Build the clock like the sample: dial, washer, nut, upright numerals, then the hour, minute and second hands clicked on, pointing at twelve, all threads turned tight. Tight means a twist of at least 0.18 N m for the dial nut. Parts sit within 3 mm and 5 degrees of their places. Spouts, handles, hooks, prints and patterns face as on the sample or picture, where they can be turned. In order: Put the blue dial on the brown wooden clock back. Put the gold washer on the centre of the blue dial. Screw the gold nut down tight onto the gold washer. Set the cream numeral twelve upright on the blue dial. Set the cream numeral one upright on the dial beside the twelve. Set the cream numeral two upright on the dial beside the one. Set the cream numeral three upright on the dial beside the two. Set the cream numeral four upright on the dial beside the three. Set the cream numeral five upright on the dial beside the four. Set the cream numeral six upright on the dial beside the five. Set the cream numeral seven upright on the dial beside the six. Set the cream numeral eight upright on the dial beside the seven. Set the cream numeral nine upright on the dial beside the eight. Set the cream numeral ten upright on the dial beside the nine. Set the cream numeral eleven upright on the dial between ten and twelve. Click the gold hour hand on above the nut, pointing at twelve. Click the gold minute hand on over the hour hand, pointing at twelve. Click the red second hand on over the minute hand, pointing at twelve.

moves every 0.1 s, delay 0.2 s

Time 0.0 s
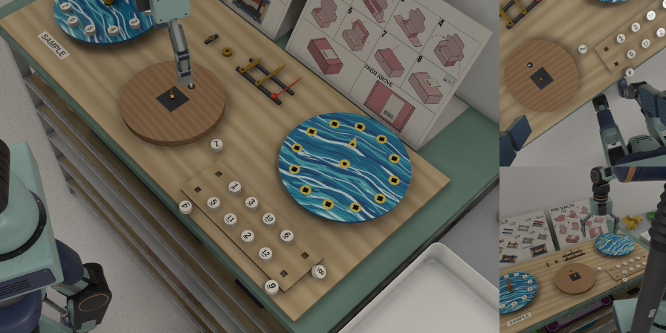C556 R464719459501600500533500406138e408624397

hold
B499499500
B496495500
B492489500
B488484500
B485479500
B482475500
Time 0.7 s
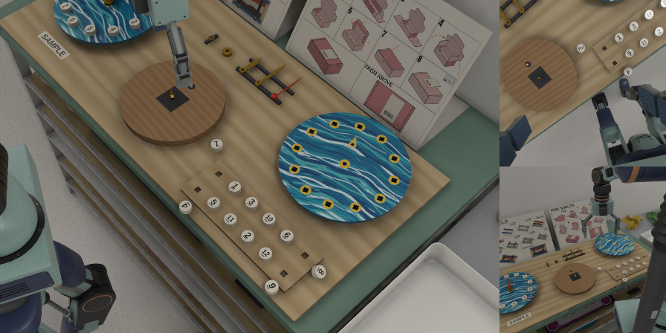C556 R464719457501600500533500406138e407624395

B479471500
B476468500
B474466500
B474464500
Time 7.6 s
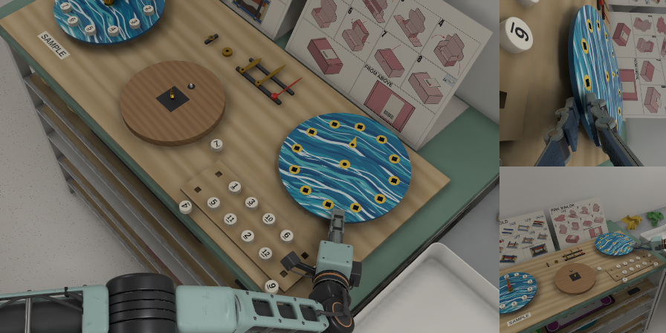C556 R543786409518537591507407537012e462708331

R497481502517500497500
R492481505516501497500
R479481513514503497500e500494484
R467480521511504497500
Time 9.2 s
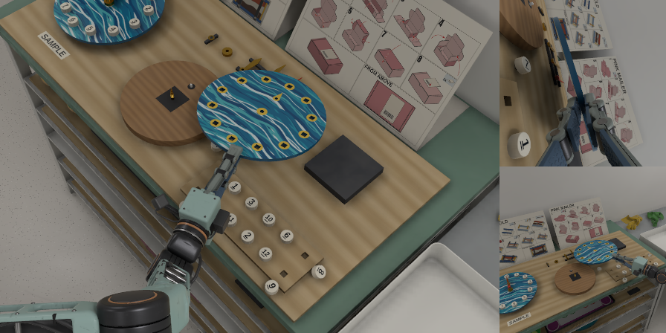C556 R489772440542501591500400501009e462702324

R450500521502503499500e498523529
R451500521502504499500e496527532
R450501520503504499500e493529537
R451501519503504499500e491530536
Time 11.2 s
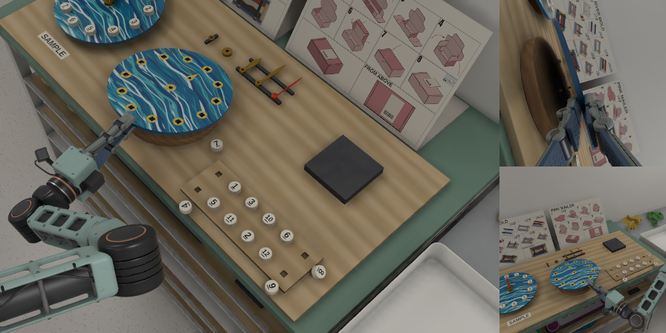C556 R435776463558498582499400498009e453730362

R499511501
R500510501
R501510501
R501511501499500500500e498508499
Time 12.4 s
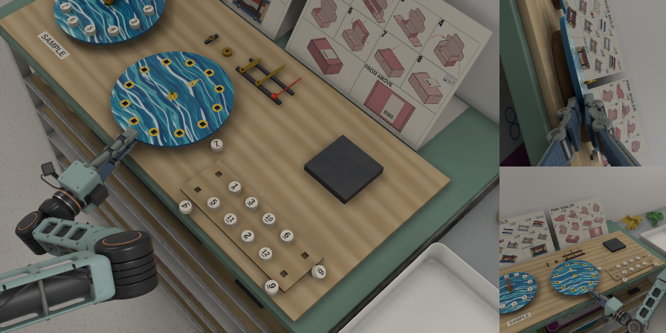C556 R435788463558498582498400499007e450737364

R501488500501499501500
R502487499502499500500
R501491500503499499500
R500495500
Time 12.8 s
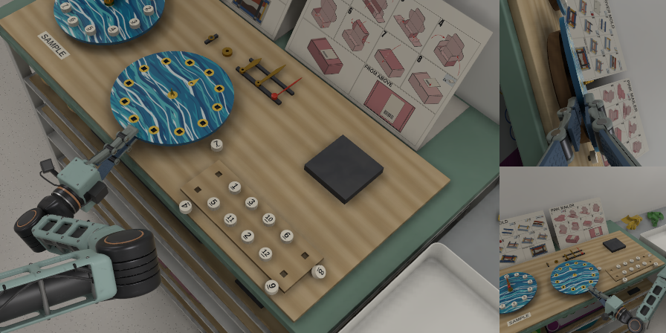C556 R435786463557500582500400500008e451735363

R500498500502500499500
hold
R500498500
R500494500e500501499
R500490500e501499498
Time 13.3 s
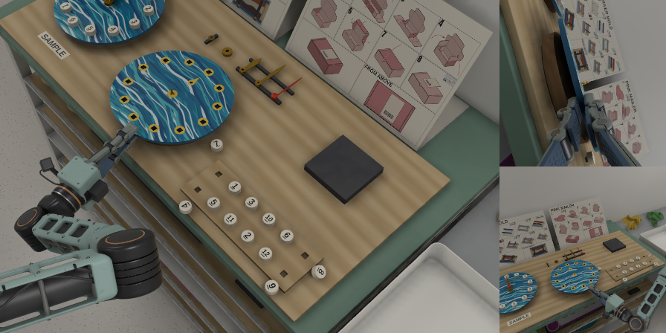C556 R435784463557500582501400499008e451733362

R500491500503500497500
R500496500504500496500
hold
R499498500
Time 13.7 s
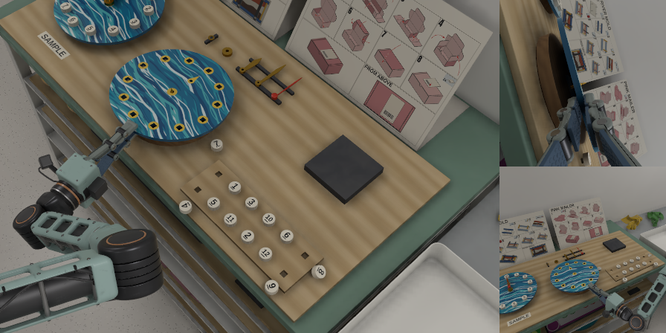C556 R435781463557499582500400499008e452732361

hold
R500498500
hold
R500494500
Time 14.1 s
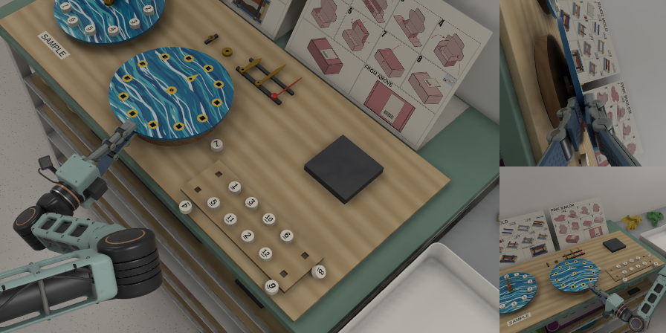C556 R435781463557498582499400498008e452733362

R500490500
R500491499
R500495499503500498500
hold
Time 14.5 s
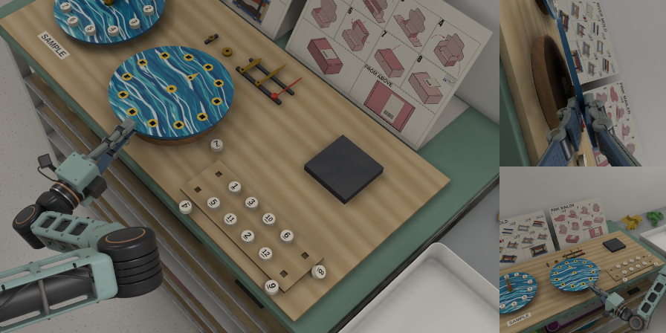C556 R435779463557498582499400498008e452731362

hold
hold
R499505500
R499511500501500499500
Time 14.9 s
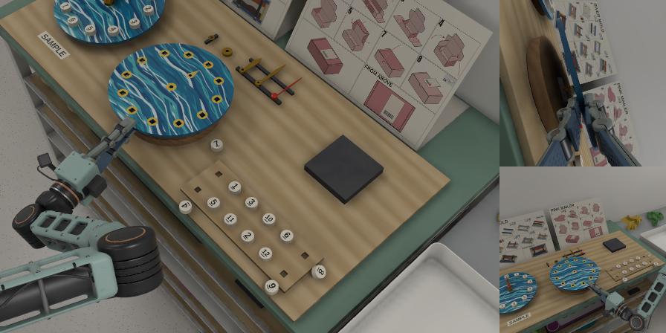C556 R435779463557496582498400497008e452731362

R499512500
R500509500e498509500
R500510499e498508500
R500509499501500499500e498506501
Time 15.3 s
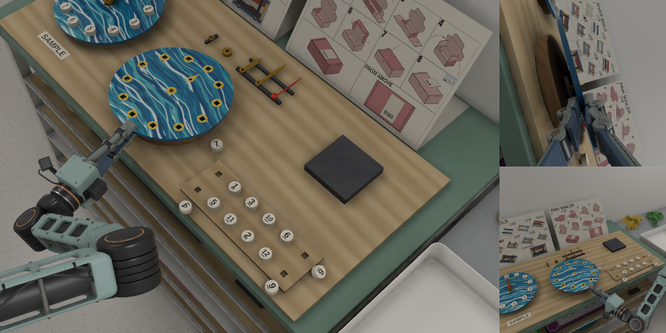C556 R435782463557496582498400497008e451733363

R500507500500500499500e499504500
R500507500498500501500e500502499
R500506500e500502499
R500505500e500503499
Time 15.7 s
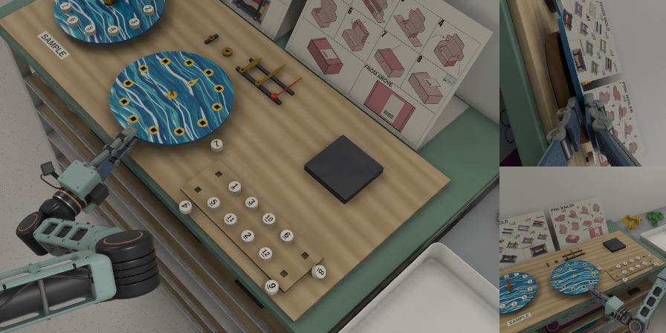C556 R435786463557497582498400498008e450736363

R500504500
hold
hold
R500501500497500504511
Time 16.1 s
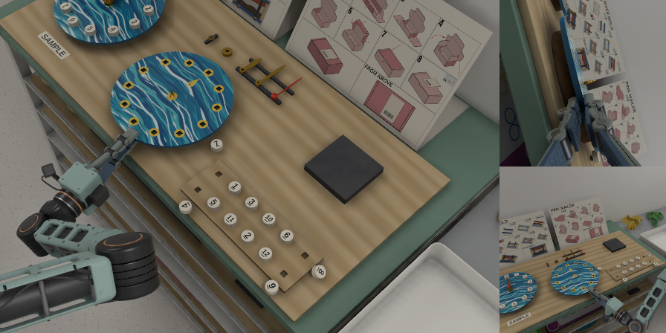C556 R435788463557498582498400499007e450737363

R499501499495500506500
R497501495495500506500
R493500490495500504500
R489499485495500503500
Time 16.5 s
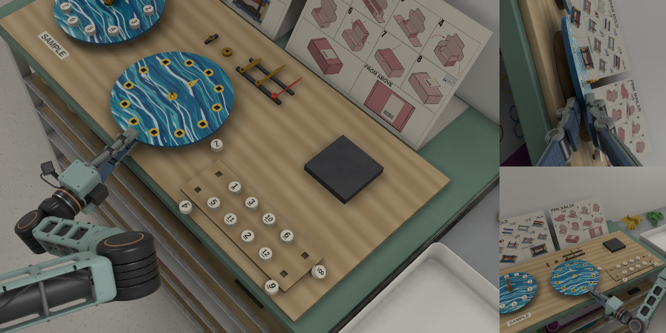C556 R435788463557503582502400503014e451735362

R489496483495499503500
R493490490496492505500e512479481
R497484499497485506500e518461472
R501478504495479506500e518442465
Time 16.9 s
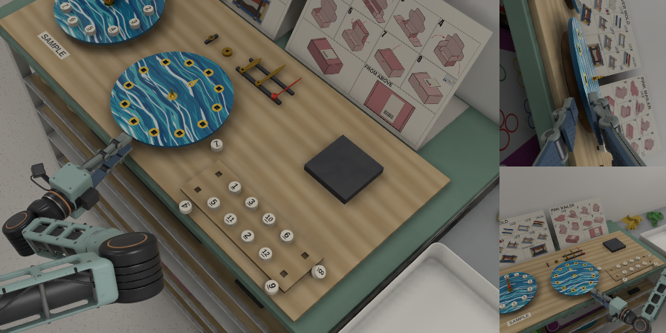C556 R431788457556513582508401510019e453732360

R502475506492474505500
R503475507490474504500
R504478508487475503500
R505480510484477501500
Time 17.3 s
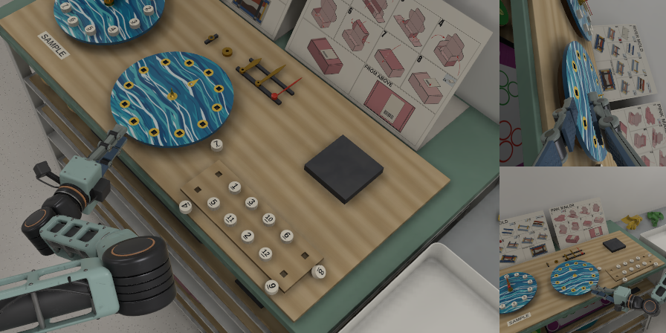C556 R430779458529524593512403521019e460709346

R506482509481480500500
R506484509478482499500
R506487508475484497500
R504490506473485496500
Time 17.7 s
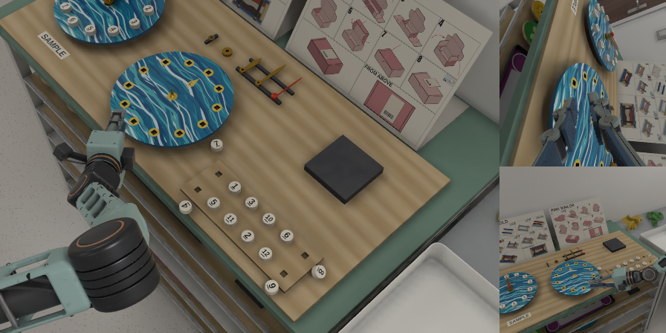C556 R432771462498545589504411545019e455681338

R503491504472487496500
R501493501470490493500e459468548
R500494498467491490500e452473557
R498493496466494488500e452485559
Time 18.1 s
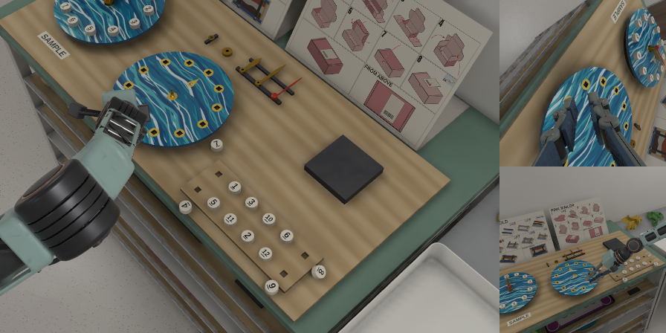C556 R435765464483575563487435575019e444664348

R498495493467498487500e458499556
R498496491471501488500
R497498491477502490500
R499501494487501494500
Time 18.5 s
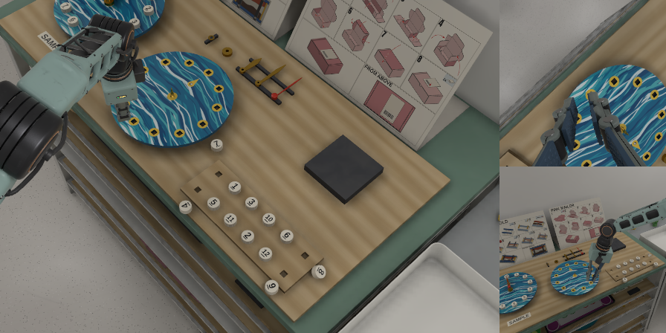C556 R434762463492598520473478594019e425657371

hold
R500502498499500500500
hold
B501501500
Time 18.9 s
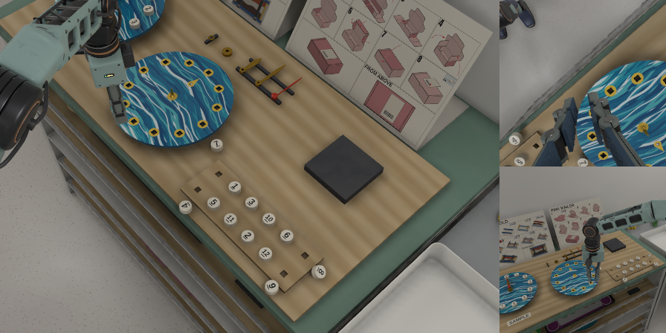C556 R434761461501600499474501597019e418660382

B504503500
B509508500
B515514500
R501501501 B522520500
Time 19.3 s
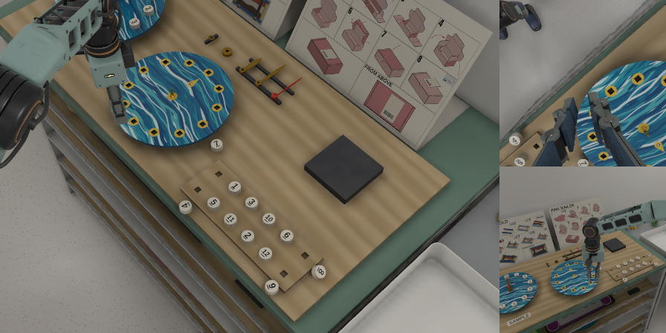C556 R434761462501600499474501597019e419660382

B528525500
B533529500
B536532500
B537534500
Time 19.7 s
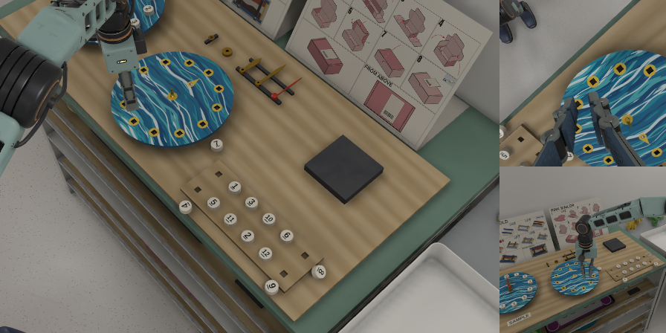C556 R439761472501600499474501597019e425660392

B539536500
B539535500
B539534501
B537533501
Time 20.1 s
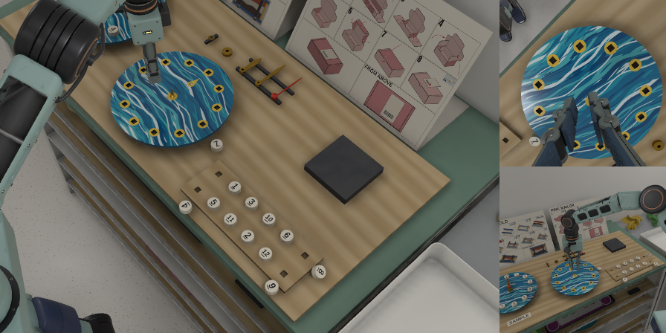C556 R450761491501600499474501597019e435660412

B533530500
B528526500
B523521500
B518516500
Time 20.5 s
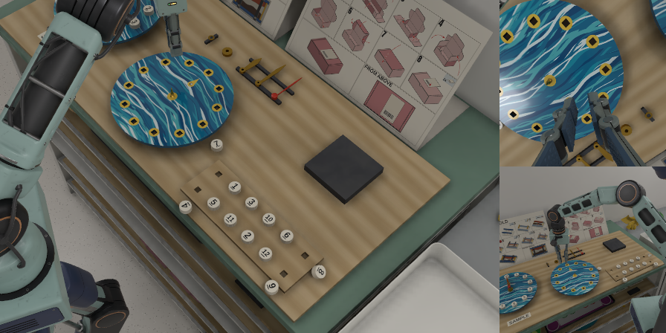C556 R460761511501600499474502597019e445661431

B512511500
B505505500
hold
hold
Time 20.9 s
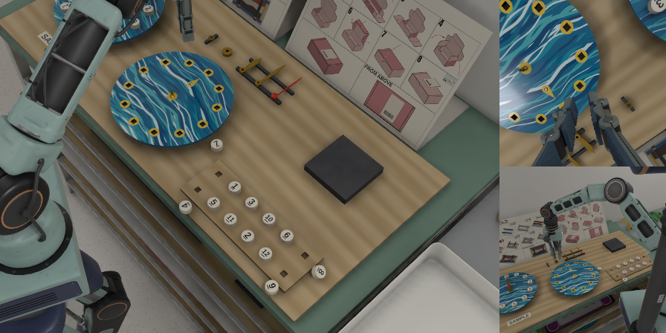C556 R465761521500600499474502597019e450661441

hold
hold
hold
R505502508500494500509
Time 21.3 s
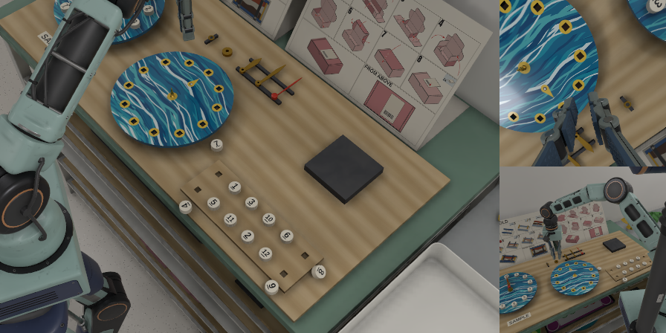C556 R465761521501600499474501597019e450661441

R510505518500487500500
R514512528501482501500
R516518532501480501500
R516525532501480500500
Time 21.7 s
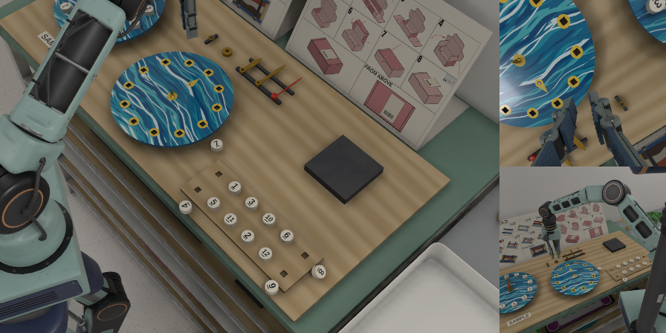C556 R467762524501600499465501594025e451665444

R515530529501481500500
R510530520501486500500
R506527511501491499500
R503520504
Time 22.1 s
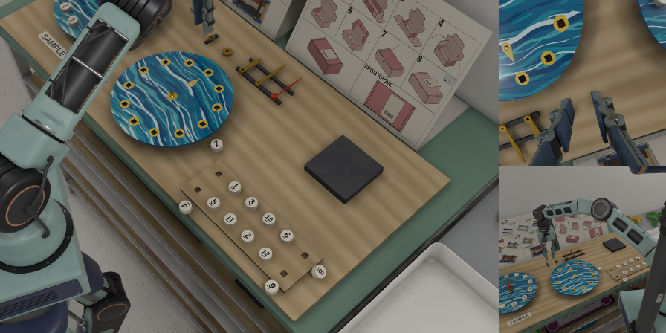C556 R474771538499600499439500579028e452685455

R501515501
R500508500501500500500
R500503500
hold
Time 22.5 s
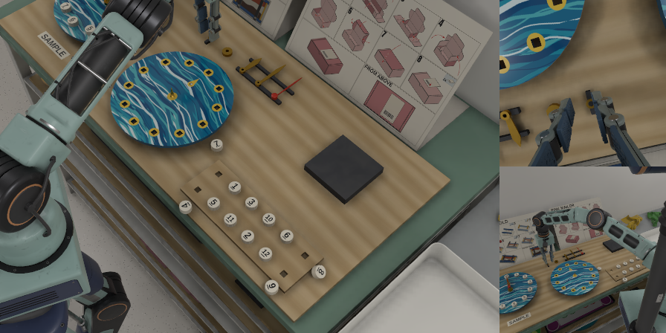C556 R476781540500600500433500574028e451693458

hold
B501502500
B504506500
B507511500
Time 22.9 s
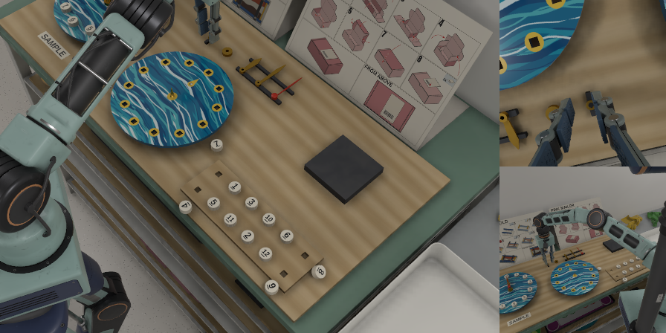C556 R476782540500600500433500574028e452693458

B507510500
hold
hold
hold
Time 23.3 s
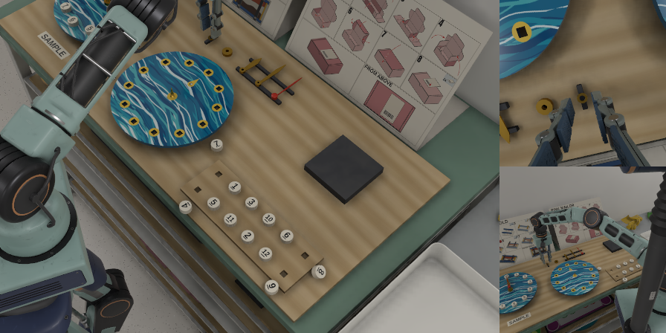C556 R477782545500600500433500574028e453693462

hold
hold
hold
R500506500
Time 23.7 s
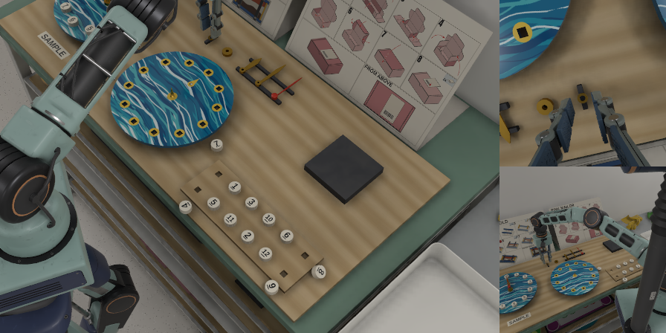C556 R477782544500600500433500574028e453693462

R501513500
R501515500
R500511500
R499506500
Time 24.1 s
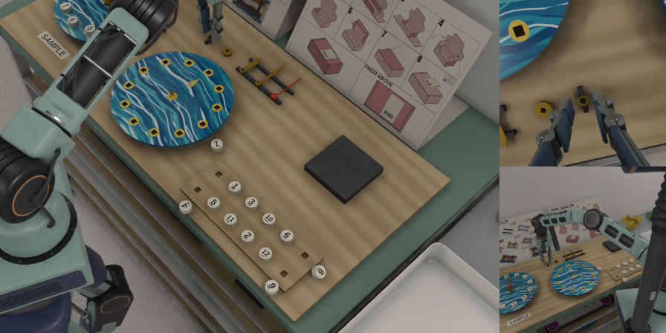C556 R477785544500600500433500574028e453695462

hold
hold
R500500500
R500500500500500500485
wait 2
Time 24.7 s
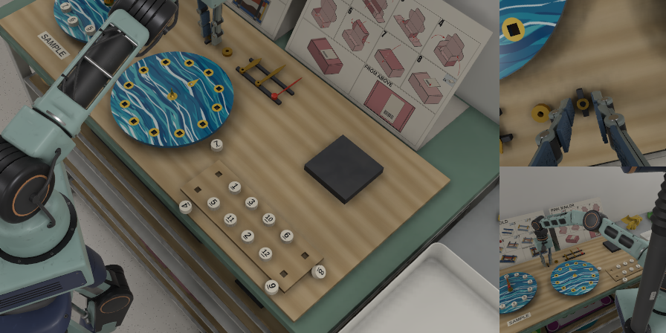C556 R477787544500600500433500574028e453696463

hold
R500499500
R500494500
R500488499500500500496
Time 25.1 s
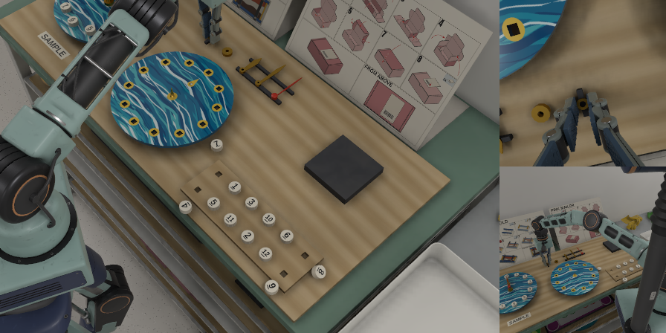C556 R477787544500600500433500574016e453696463

R498480495
R495474488
R490470474
R485473461
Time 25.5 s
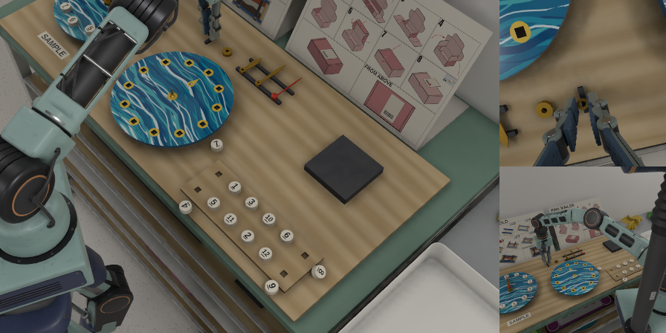C556 R477783544500600500433500574015e454692461

R482479452
R481486449
R480491449
R479494448
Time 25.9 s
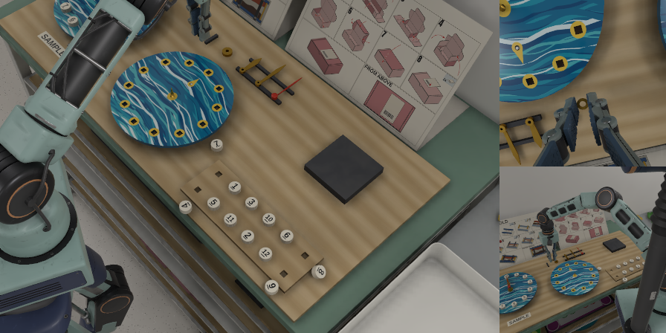C556 R471772528501600501433500574015e457669448

R480498448
R481502450
R484507459
R488510470
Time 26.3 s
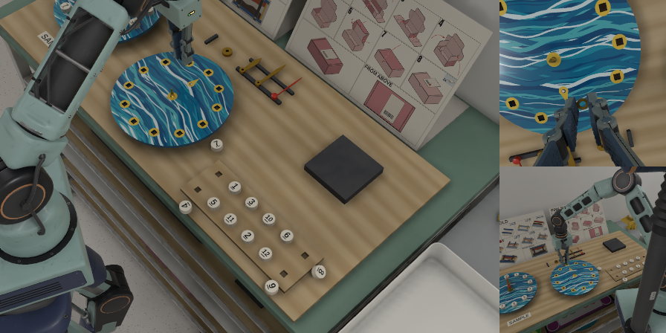C556 R462769506501600501433500574015e455652433

R494511484
R498508495
hold
R500501501
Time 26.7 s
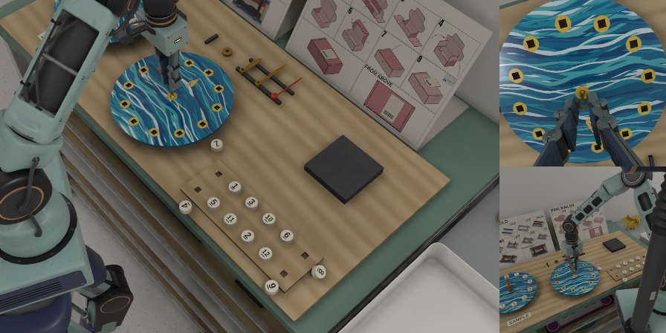C556 R456773492500600501433500574015e453646426

hold
hold
R499503500
R498505500500499500500
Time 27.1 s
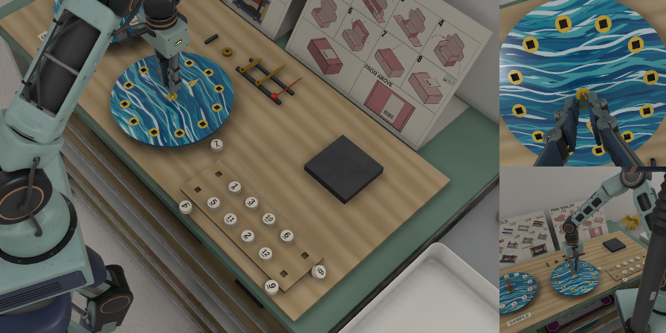C556 R456774492500600500433500574015e453647427

R499508500
R500510500
R500511500
R500511500
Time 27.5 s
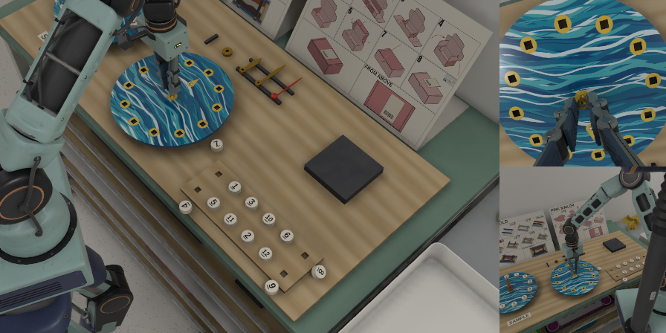C556 R456776492500600500433500574015e453648428

R500509500
R500506500
R499504500
R499504500
